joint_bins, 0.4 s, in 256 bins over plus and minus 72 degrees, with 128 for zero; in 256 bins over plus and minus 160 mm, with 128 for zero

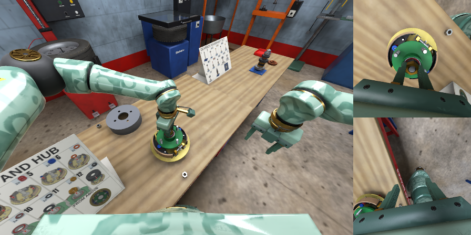R joints 97 74 -99 133 -126 101 74, 337 -302 188, -1 0 -100, -72 -69 0, 68. L joints 101 15 -112 99 -111 82 -51, 424 31 140, 0 0 -100, -93 36 0, 29. Torso joints 371. Base. Head 0 50. Camera 132 -1 583, 64 0 -77, 0 -100 0

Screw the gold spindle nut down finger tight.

128 128 128 128 128 128 128 157 134 125 121 128 136 120 42 46 128 128 128 128 128 128
